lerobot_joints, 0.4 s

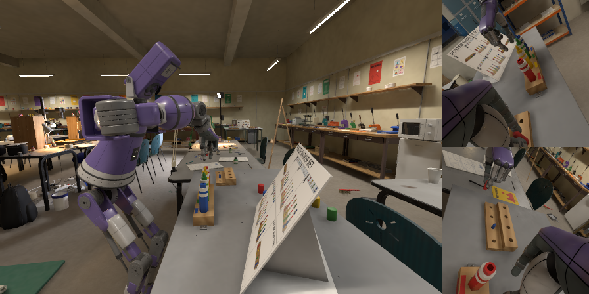R joints 117 52 -85 119 93 -60 -1, 440 -73 1010, -1 -4 -100, 37 93 -4, 15, tips 16 26 125, 15 67 126, 7 45 69, -10 40 63. L joints 113 89 -89 134 101 -50 -21, 366 214 983, 3 -4 -100, -48 88 -5, 1, tips 15 -34 125, 16 -57 126, 7 -44 66, -10 -42 59. Torso joints 421. Base. Camera 642 -903 1181, -17 97 -15, 99 17 -1
{"right_j1.pos": 116.5, "right_j2.pos": 52.1, "right_j3.pos": -84.8, "right_j4.pos": 119.4, "right_j5.pos": 92.6, "right_j6.pos": -59.9, "right_j7.pos": -0.7, "right_grip.pos": 16, "right_thumb_x.pos": 15.8, "right_thumb_y.pos": 25.6, "right_thumb_z.pos": 124.7, "right_index_x.pos": 15.3, "right_index_y.pos": 66.7, "right_index_z.pos": 126.0, "right_middle_x.pos": 6.7, "right_middle_y.pos": 45.0, "right_middle_z.pos": 68.6, "right_ring_x.pos": -9.7, "right_ring_y.pos": 40.3, "right_ring_z.pos": 62.7, "left_j1.pos": 112.9, "left_j2.pos": 89.4, "left_j3.pos": -88.6, "left_j4.pos": 134.4, "left_j5.pos": 101.3, "left_j6.pos": -50.1, "left_j7.pos": -21.5, "left_grip.pos": 1, "left_thumb_x.pos": 15.5, "left_thumb_y.pos": -34.3, "left_thumb_z.pos": 124.6, "left_index_x.pos": 15.8, "left_index_y.pos": -56.8, "left_index_z.pos": 126.1, "left_middle_x.pos": 6.8, "left_middle_y.pos": -44.3, "left_middle_z.pos": 66.3, "left_ring_x.pos": -9.9, "left_ring_y.pos": -42.0, "left_ring_z.pos": 58.9, "t1.pos": 421.3, "forward.pos": 0.0, "left.pos": 0.0, "turn_left.pos": 0.0}

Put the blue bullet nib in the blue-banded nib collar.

{"right_j1.pos": 113.9, "right_j2.pos": 34.0, "right_j3.pos": -89.0, "right_j4.pos": 114.0, "right_j5.pos": 78.9, "right_j6.pos": -55.8, "right_j7.pos": 14.4, "right_grip.pos": 17, "right_thumb_x.pos": 15.2, "right_thumb_y.pos": 25.8, "right_thumb_z.pos": 123.8, "right_index_x.pos": 14.9, "right_index_y.pos": 68.0, "right_index_z.pos": 125.1, "right_middle_x.pos": 6.4, "right_middle_y.pos": 45.2, "right_middle_z.pos": 71.7, "right_ring_x.pos": -9.7, "right_ring_y.pos": 40.2, "right_ring_z.pos": 65.2, "left_j1.pos": 112.9, "left_j2.pos": 89.5, "left_j3.pos": -88.6, "left_j4.pos": 134.1, "left_j5.pos": 102.4, "left_j6.pos": -50.1, "left_j7.pos": -22.3, "left_grip.pos": 0, "left_thumb_x.pos": 16.1, "left_thumb_y.pos": -41.7, "left_thumb_z.pos": 122.6, "left_index_x.pos": 16.9, "left_index_y.pos": -49.2, "left_index_z.pos": 123.8, "left_middle_x.pos": 6.7, "left_middle_y.pos": -44.1, "left_middle_z.pos": 66.9, "left_ring_x.pos": -9.9, "left_ring_y.pos": -42.1, "left_ring_z.pos": 58.8, "t1.pos": 421.4, "forward.pos": -0.1, "left.pos": 0.0, "turn_left.pos": 0.0}
